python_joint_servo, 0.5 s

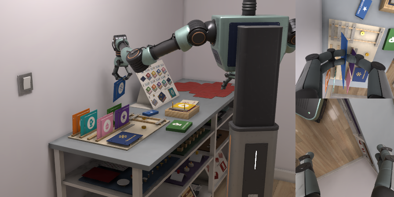R joints 38 -13 63 -9 -98 -25, 614 -113 135, 5 4 -100, 85 52 7, 126, tips 0 -86 139, 12 84 141, -12 84 141. L joints 22 59 77 58 -101 52, 478 593 251, 7 -4 -100, -45 -89 1, 0, tips 0 10 128, 12 -7 131, -12 -7 131. Torso joints 816. Base. Camera -1723 596 741, 96 -7 -26, -7 -100 0
right.servo_j([0.659, -0.234, 1.102, -0.154, -1.709, -0.439])
right.gripper.move(0.126)
right.move_thumb(0.000, -0.086, 0.139)
right.move_index(0.012, 0.084, 0.141)
right.move_middle(-0.012, 0.084, 0.141)
left.servo_j([0.389, 1.028, 1.336, 1.014, -1.771, 0.909])
left.gripper.move(0.000)
left.move_thumb(0.000, 0.010, 0.128)
left.move_index(0.012, -0.007, 0.131)
left.move_middle(-0.012, -0.007, 0.131)
torso.move(0.816)
base.move(0.000, 0.000, 0.000)

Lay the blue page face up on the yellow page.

right.servo_j([0.553, -0.190, 1.303, 0.078, -1.688, -0.733])
right.move_thumb(0.000, -0.085, 0.139)
right.move_index(0.012, 0.083, 0.140)
right.move_middle(-0.012, 0.084, 0.140)
left.servo_j([0.471, 0.816, 1.446, 1.005, -1.895, 1.186])
left.move_thumb(0.000, 0.005, 0.126)
left.move_index(0.012, -0.002, 0.128)
left.move_middle(-0.012, -0.002, 0.128)
